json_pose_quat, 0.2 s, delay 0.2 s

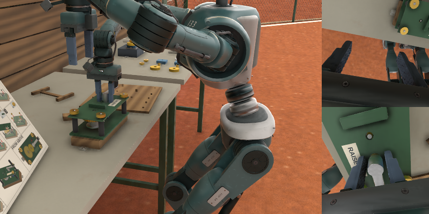R 413 22 111, 0 0 -100, 98 -20 0, 33. L 418 281 321, 0 0 -100, -23 -97 0, 80. Base. Camera 143 1269 559, 6 -93 -35, -100 -7 2
{"right": {"position": [0.413, 0.022, 0.111], "rotation": [0.001, 0.774, 0.633, -0.003], "gripper": 0.033}, "left": {"position": [0.418, 0.281, 0.321], "rotation": [0.001, 0.994, -0.113, 0.000], "gripper": 0.080}, "base": [0.000, 0.000, 0.000]}

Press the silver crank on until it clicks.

{"right": {"position": [0.413, 0.022, 0.126], "rotation": [0.001, 0.774, 0.633, -0.004]}}
